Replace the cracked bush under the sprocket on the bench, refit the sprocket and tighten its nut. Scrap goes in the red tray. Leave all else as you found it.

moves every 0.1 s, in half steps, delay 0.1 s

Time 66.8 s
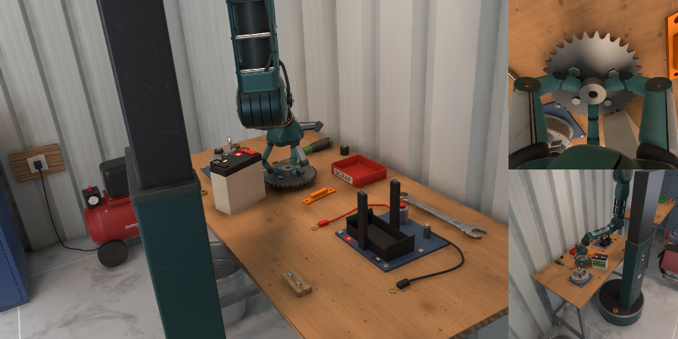C524 R509639540500600500463500407040t500471636i524514637m476514637e497565460

R498444502
R494422506m499500499
R481410517
R464410532
R445426551
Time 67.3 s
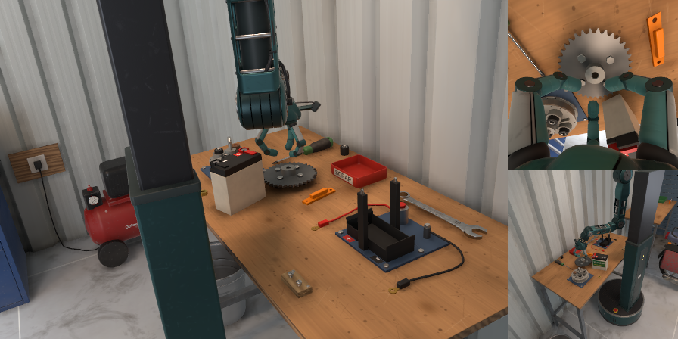C524 R507623542500600500463500407040t500472636i525514637m476514636e497565459

R431450567500498500500
R420474574
R416490576500498502500
R416504576500496502500
R418514576500496500500
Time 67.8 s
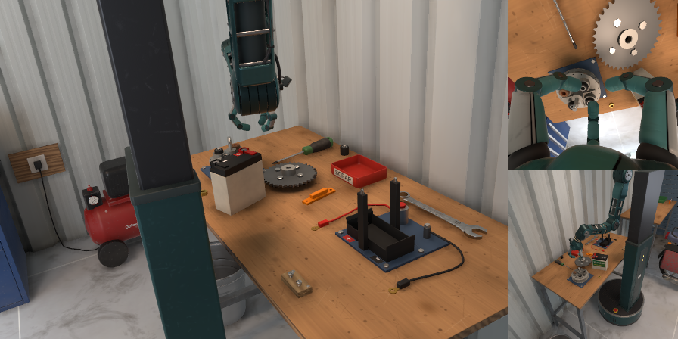C524 R489612559500600500464500407040t500472636i525514637m476514636e493562477

R431536565500496500500
R448560548500494500500
R469568527
R488558509502498502500
R500542500
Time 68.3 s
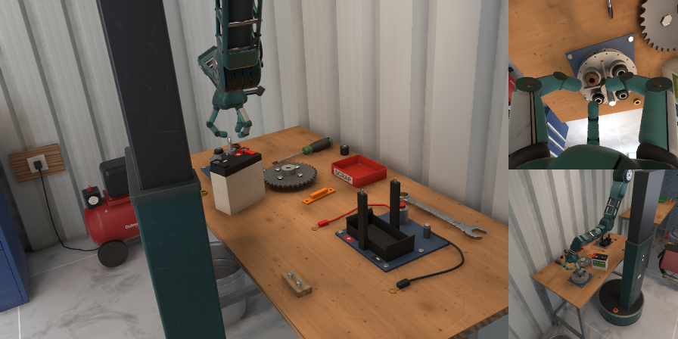C524 R472623574501600499468499405040t500472636i525514637m476514636e485555495

R504530498
R502516498
hold
hold
hold
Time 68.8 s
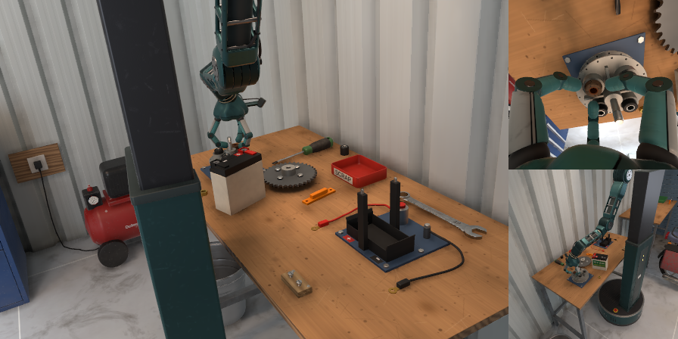C524 R472629574500600500468500405040t500472636i525514637m476514636e485554496

hold
hold
R502502500
hold
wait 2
Rt500504500i496498500m504498500
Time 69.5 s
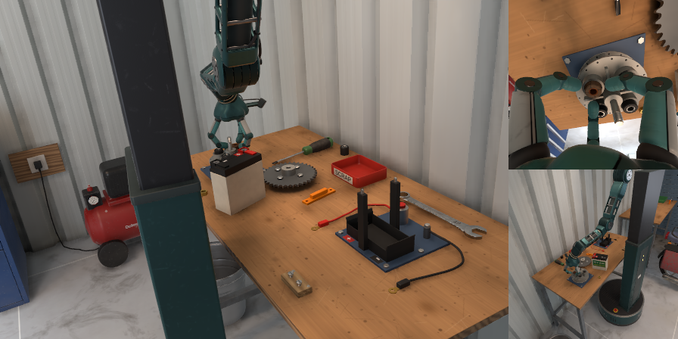C524 R473630574500600500468500405040t500472636i525514637m476514636e485554496

Rt500510500i491495500m508495500
Rt500511500i489494500m510494500
Rt500510500i489494499m510494500
Rt500507500i495497499m504498500
Rt500498499i496498497m503498497
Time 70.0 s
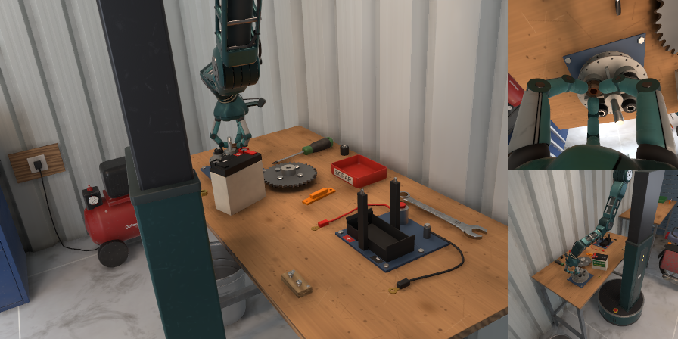C524 R473629574500600500468500405020t500483637i516509638m484510638e485554496

Rt500498497i495497495m505497495
Rt500499497i494497495m506497495
hold
Rt500502499i493496496m506496496
Rm507496496
Rt500503498i492495495m508496495
Rm508495495
Rt500504497i491495494m509495494
Ri490494493
R500496500t500505497m510494493
R500486500i489494493
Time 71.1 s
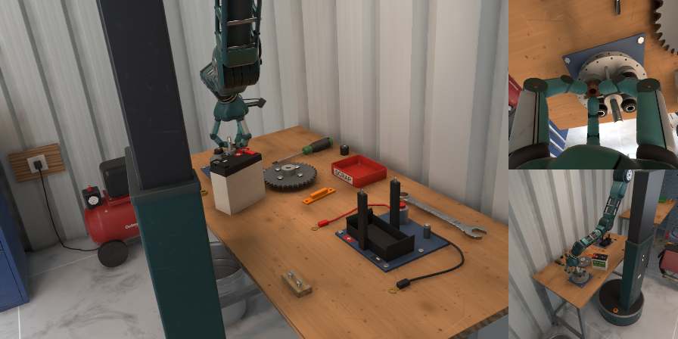C524 R473630574500600500468500405021t500481635i516509636m484509636e485554496

R502470500
R508452500500502500500
R528446497500508500500
R566460493500518500500i489494492
R599482491500524500500
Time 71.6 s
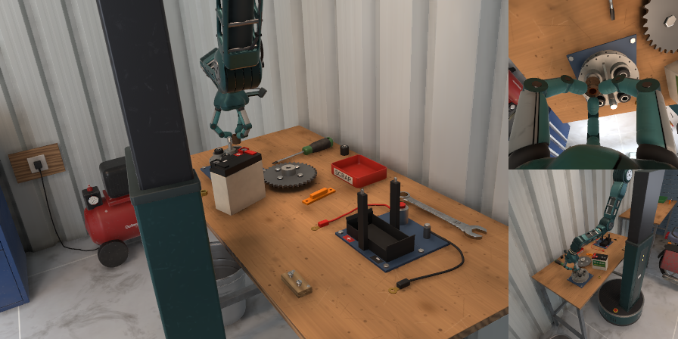C524 R475621573500600500466500406021t500481635i516509636m484509636e487555493

R613496491500524500500
R615504489500524500500
R613508485500522500500
R609512477498518498500
R608512469500518498500
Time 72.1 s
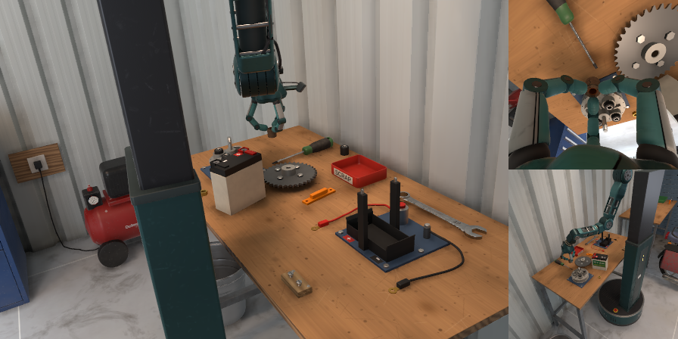C524 R503619571499600500447500415021t500481635i516509636m484509636e496558489

R604510461500522498500
R601512449500528498500
R591512444500534498500
R579514442500536500500
R567512445500538500500
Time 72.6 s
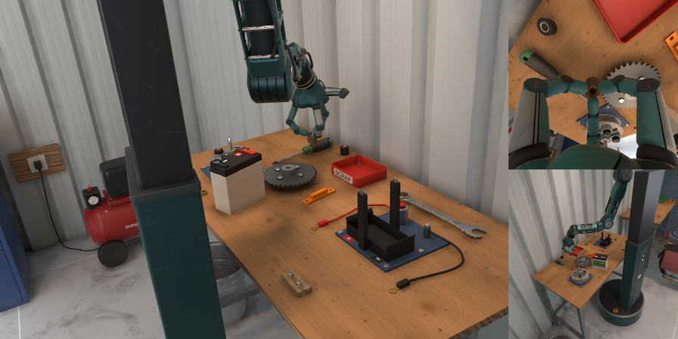C524 R530623559500600500429500430021t500481635i516509636m484509636e503560482

R559510449498538498500
R552508452498540498500
R548508456500540500500
R546508460500538500500
R544506462500536498500
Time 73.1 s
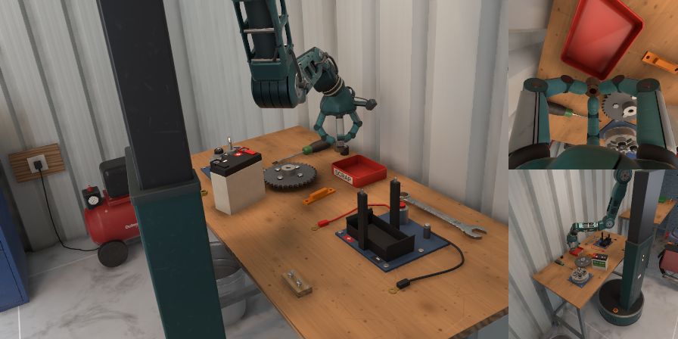C524 R545625546499600500409500459021t500481635i516509636m484509636e506562477

R538506466498534498500
R527504473498526500500
R519502483500518500500
hold
hold
